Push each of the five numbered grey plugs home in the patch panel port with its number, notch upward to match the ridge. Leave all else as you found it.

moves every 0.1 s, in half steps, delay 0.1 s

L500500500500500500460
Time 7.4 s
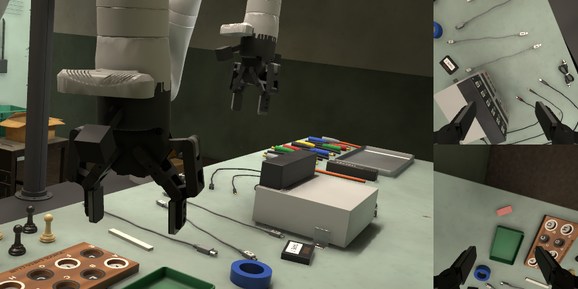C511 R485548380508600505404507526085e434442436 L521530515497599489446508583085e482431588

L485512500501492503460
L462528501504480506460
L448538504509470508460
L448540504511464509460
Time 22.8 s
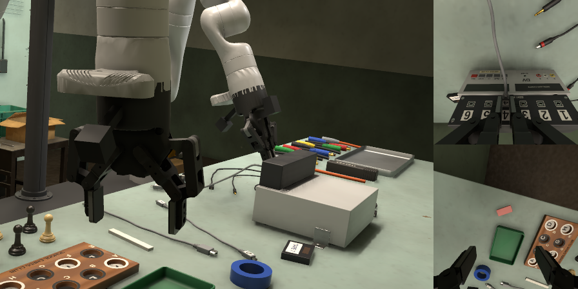C511 R485548380508600505404507526085e434442436 L536555513540588476551500586010e476432583

hold
hold
hold
hold
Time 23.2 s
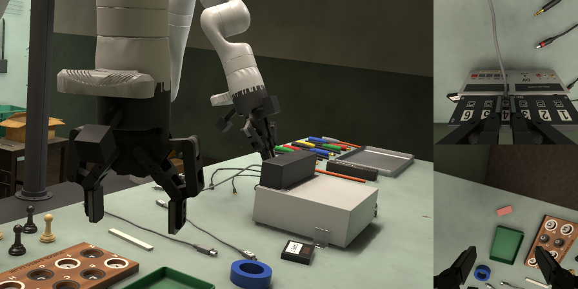C511 R485548380508600505404507526085e434441436 L536555513540588476551500586010e476432583

hold
hold
hold
hold
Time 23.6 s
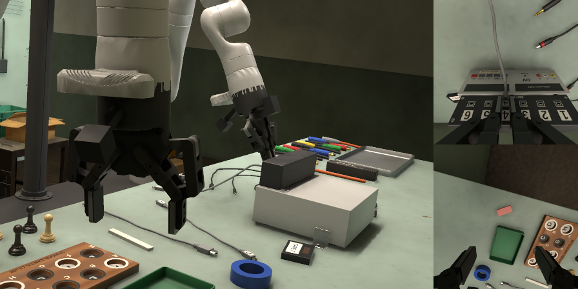C511 R485548380508600505404507526085e434441436 L536555513540588476551500586010e476432583

R500500500500500500460 L501500498500500500511
R500500500500500500460
R500500500500500500460
hold
R500500500500500500460
R500500500500500500461
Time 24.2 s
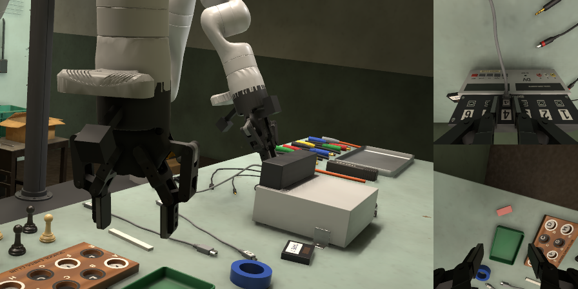C511 R485548380508600505404507526060e434441436 L536555512540588476551500586021e476432583

hold
hold
hold
hold
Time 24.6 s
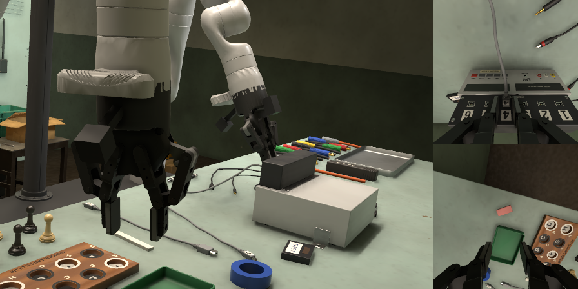C511 R485548380508600505404507526042e434441436 L536555512540588476551500586021e476432583

hold
hold
R500502515500498500500 L496488505
R497502542497496501500 L490466509501498503500
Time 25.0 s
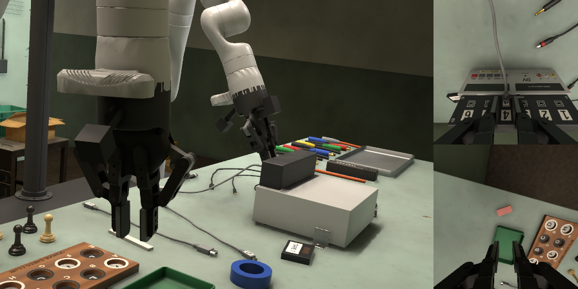C511 R485548380508600505404507526021e434441436 L536555512540588476551500586021e476432583

R495502572497494501500 L488456512503492508500
R494504589496490500500 L491464511506484518500
R493508597495488502500 L494474508506478527500
R493504602495488502500 L497476507507476529500
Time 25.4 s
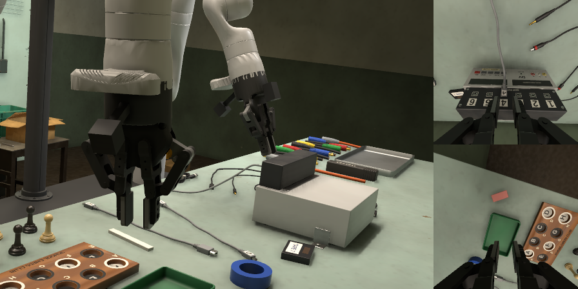C511 R484549394507600503403507521021e429437444 L534547515536591480546501589021e476430589

R492504601495486502500 L497478507506476531500
R493506602493484501500 L497476507504474532500
R494508600493484501500 L499476508503472534500
R492508599493484501500 L499474508501470538500
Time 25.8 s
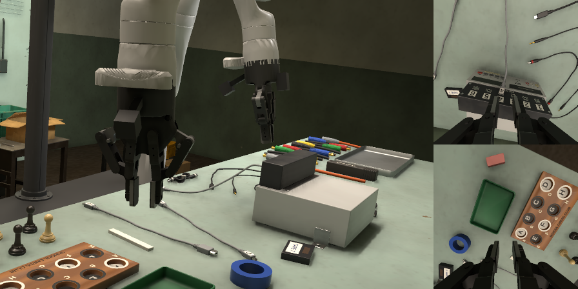C511 R482550417506600500401506510021e420432455 L533541517517598489527506596021e481432587

R492506599493480501500 L501474509499470539500
R494506600491478501500 L502474510496470540500e540516487
R494508600491478501500 L501474507494468539500e543516490
R493510602489476500500 L503474508492468538500e546516500
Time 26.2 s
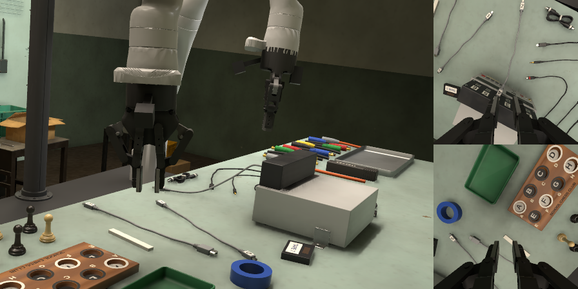C511 R481552436506600495400506497021e413429463 L532536518496599489506511599021e489434584

R492510599489474500500 L503476508490468539500
R492508599489474500500 L505476509486468538500
R492510599487472499500 L506476507484468537500
R493512602488468497500e498502534 L506474507482468536500
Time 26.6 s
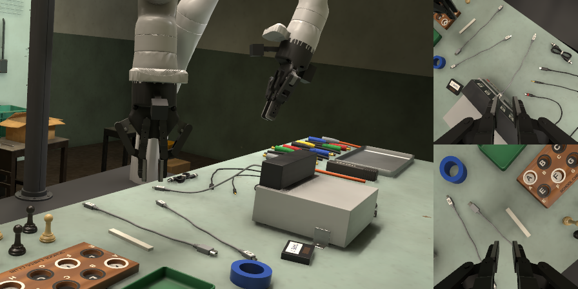C511 R480554459508599488403505478021e410428468 L533530520472594479478515596021e498437586

R495512598487466494500 L508478506481468535500
R493512597487466494500 L508478506479468534500
R494514600487464494500 L508478506475470533500
R496516601486460492500 L508478506474470530500
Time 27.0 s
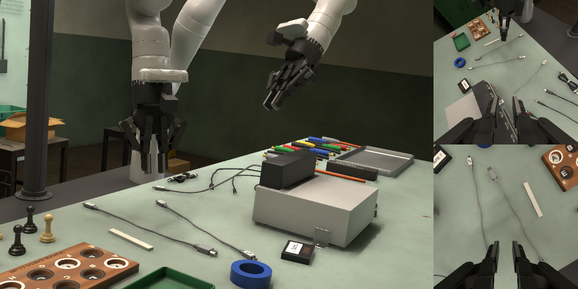C511 R478557483515597480413504452021e410429476 L534524521455578456448518584021e504438592

R495516598485458489500 L510478507473468528500
R494518595486456487500 L511480505471468527500
R495518593487454486500 L511482505470468524500
R496520585487452486500 L510484502469468522500
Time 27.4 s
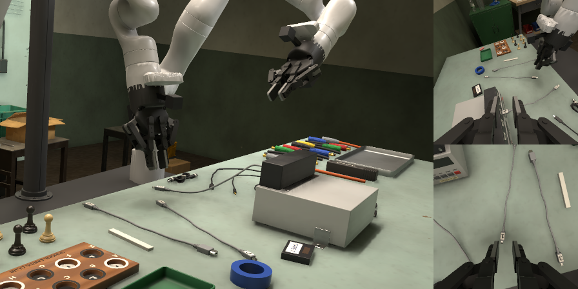C511 R477560506529593477433503426021e413431486 L537519522454556431426520565021e507438601

R497522577489454484500 L512486503467468521500
R498524566492458483500e486512553 L513494501466468518500
R498524551493462486500 L510500498470472515500
R498522536495468487500 L506504496473478512500
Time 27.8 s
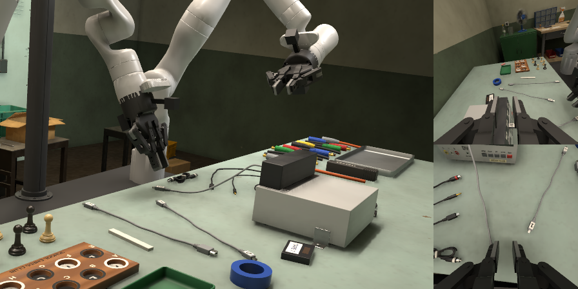C511 R477565521545587481459501409021e412434498 L539516523465534413412520543021e510438607

R501520522498478490500 L505512493482484507500
R501520513498486495500 L501518492492492503500e518512493
R501514503499494497500 L498516490
R500506500501498498500
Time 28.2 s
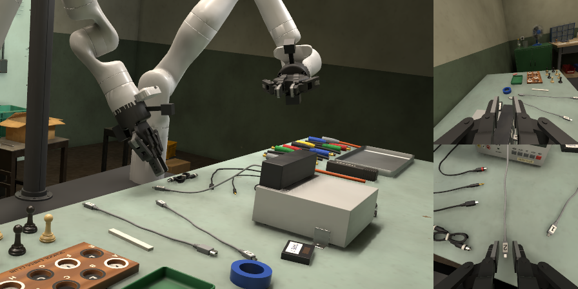C511 R476570529555582488480500402021e411436505 L540518521477516404405519526021e515441609

hold
hold
hold
R500514500
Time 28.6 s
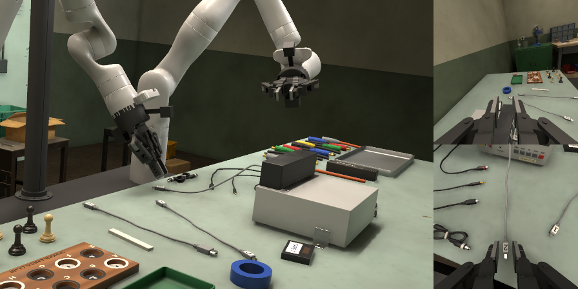C511 R476571530556582489481500402021e410437506 L540519521477516404405519526021e515442608

R500528500
R498530499
R499520502
R500514500
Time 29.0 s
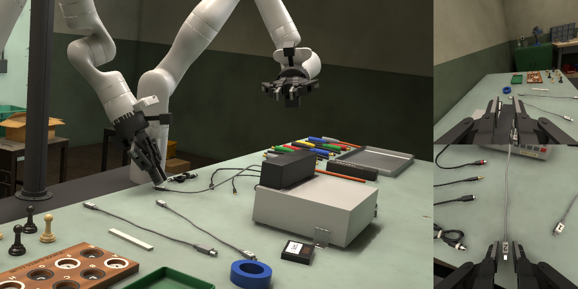C511 R476576529556582489481500402021e412439510 L540519521477516404405519526021e515442608

R500510500
R500506500
hold
hold
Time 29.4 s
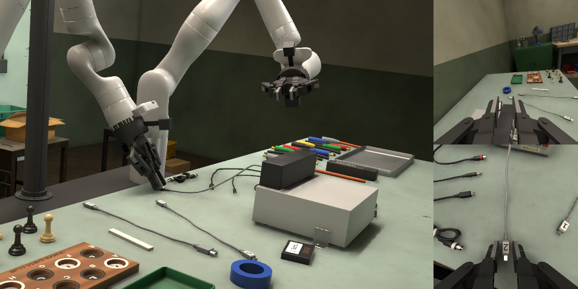C511 R476578530556582489481500402021e412441513 L540519521477516404405519526021e515442608

R500500500500500500479
hold
hold
hold
hold
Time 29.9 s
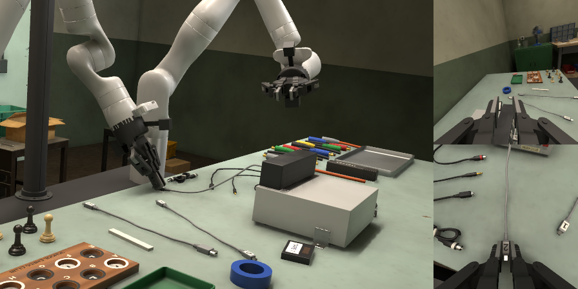C511 R476578530556582489481500402011e412441513 L540519521477516404405519526021e515442608

hold
R500484500
R500456500
R502436501
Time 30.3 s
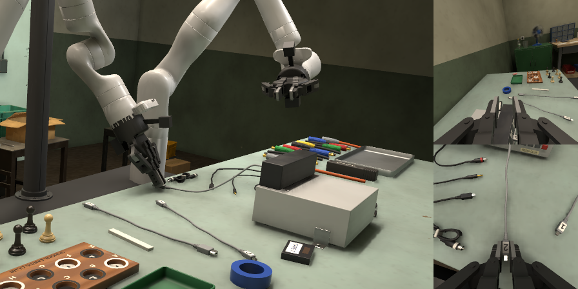C511 R476575530556582489481500402010e412440512 L540519521477516404405519526021e515442608

R503432499
R501438498502504505500
R501452498506508511500
R501462498506508516500
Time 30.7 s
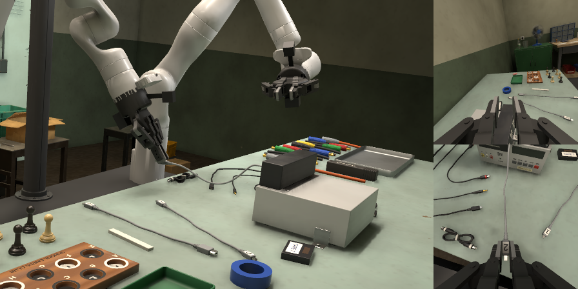C511 R476561529554584490479501402010e408433497 L540519521477516404405519526021e515442608

R502466501510508517500
R502468501512510518500
R503468499513512521500
R503470499514512523500
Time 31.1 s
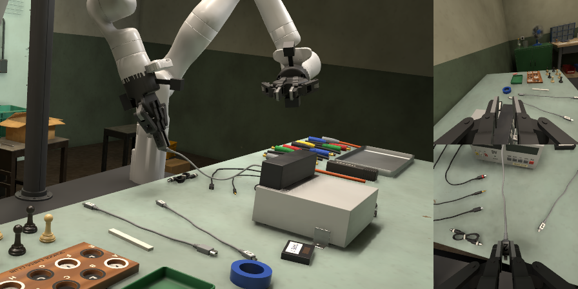C511 R476554529544589492473505404010e408430487 L540519521477516404405519526021e515441608

R505470498514512523500
R505472498516514524500
R505474498519514526500
R505474498521516527500
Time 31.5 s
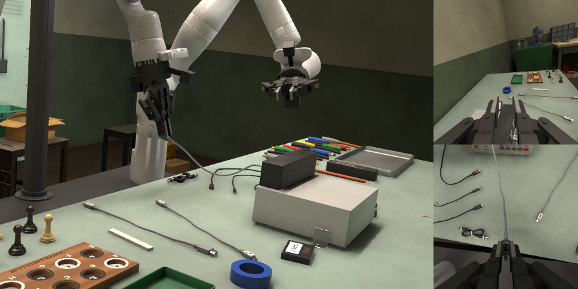C511 R477547529526597500461511408010e410429480 L540519521477516404405519526021e515441608

R508474497523516527500
R509476495525516528500
R511478494529518530500e524504484
R513478495531520529500
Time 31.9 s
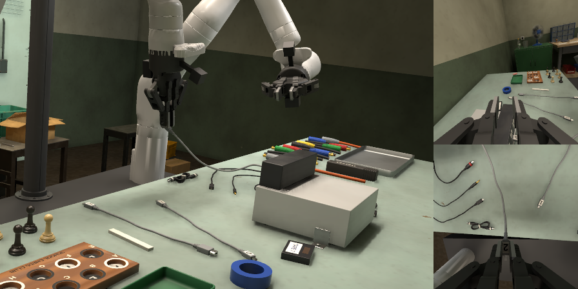C511 R478541528507598516448517417010e413430475 L540519521477516404405519526021e515441608

R516478494533520529500
R517478490537522531500
R520480489539522530500
R524482489542522529500
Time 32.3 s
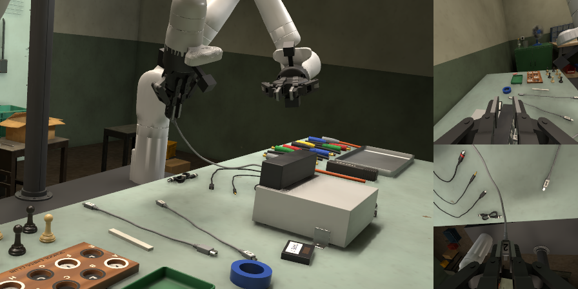C511 R481536526491591541431524432010e420431470 L540519521477516404405519526021e515441608

R527482488543522527500
R531482483544524523500
R532484481545524522500
R537486481547524522500
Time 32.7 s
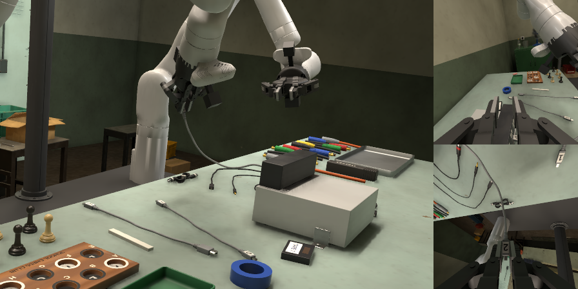C511 R487531523485571569416528453010e430435462 L540519521477516404405519526021e515441608

R540488478548522521500
R544488473549522517500
R549490471550524515500
R555490467549524512500e562560431
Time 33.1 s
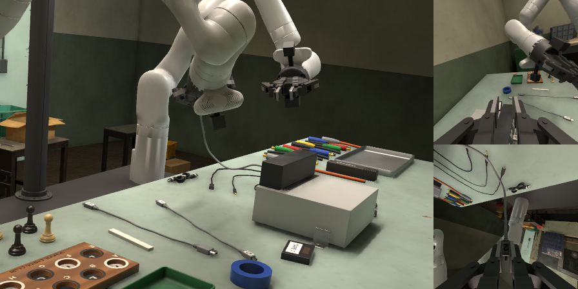C511 R496528518491540591407529478010e442443448 L540519521477516404405519526021e515441608

R562492461550524511500e562570431
R573492453550524511500
R581494448549522508500
R587496444546522504500
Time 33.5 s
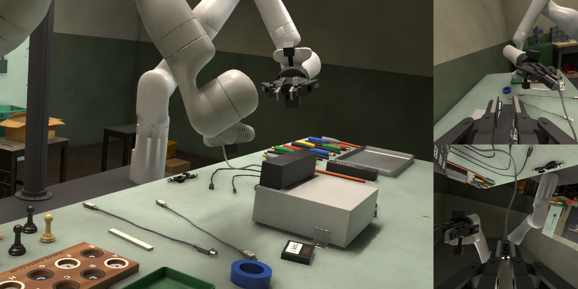C511 R509526511504510599403526502010e455457433 L540519521477516404405519526021e515441608

R587498444540520502500
R576500450532514501500
R560500461522510501500
R542502472513508501500
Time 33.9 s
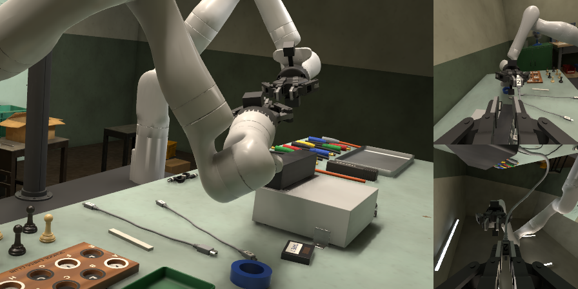C511 R528524498518479596405520522010e466477420 L540519521477516404405519526021e515441608

R528502481508506501500
R516502489
R508500497
hold
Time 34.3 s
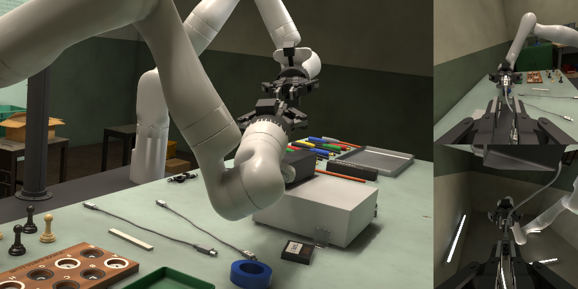C511 R534524495521474594405519526010e468483417 L540519521477516404405519526021e515441608

hold
hold
hold
L493504471498500499500
L485508444
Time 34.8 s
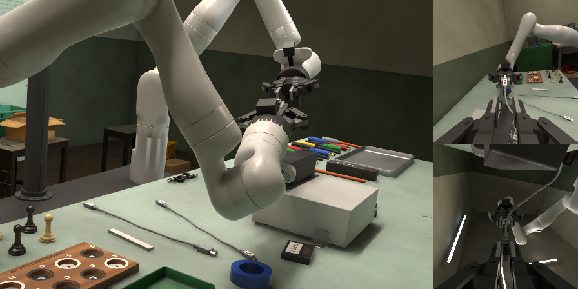C511 R534524495521474594405519526010e468483417 L540519520477516404405519526021e515442608

L480510430497500501500
R500500500 L486510437
L487508449
L491504466
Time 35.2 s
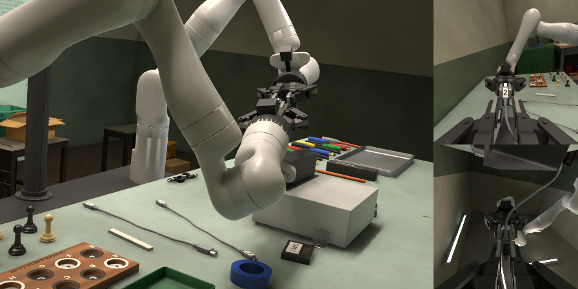C511 R534524495521474594405519526010e468483417 L536521506476514404405519526021e517443602

L494502478
L496502485
hold
hold
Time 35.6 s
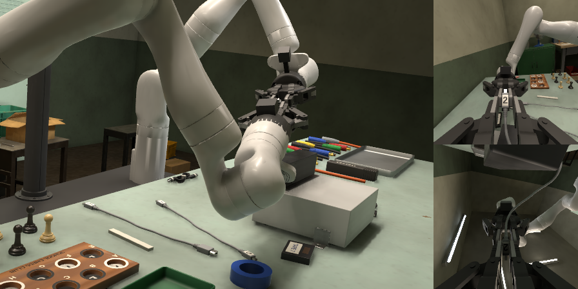C511 R534524495521474594405519526010e468483417 L535522502477514404405519526021e518444599

hold
L500498500500500500479
hold
L500500500
hold
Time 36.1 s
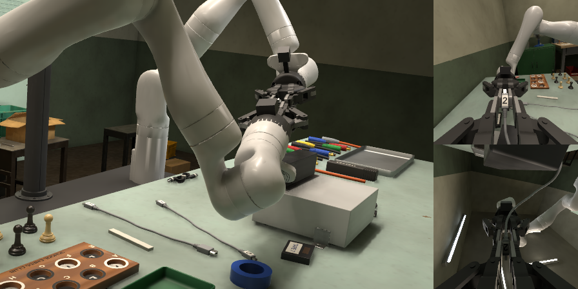C511 R534524495521474594405519526010e468483417 L535522502477514404405519526021e517444599

hold
L500500500500500500500
hold
hold
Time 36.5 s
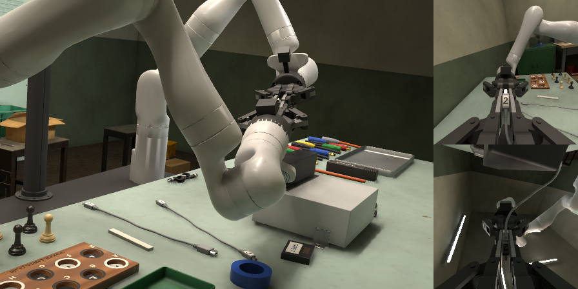C511 R534524495521475594405519526010e468483417 L535522502477514404405519525010e517444599

R500500500503500499511
hold
R500500500500502500500
hold
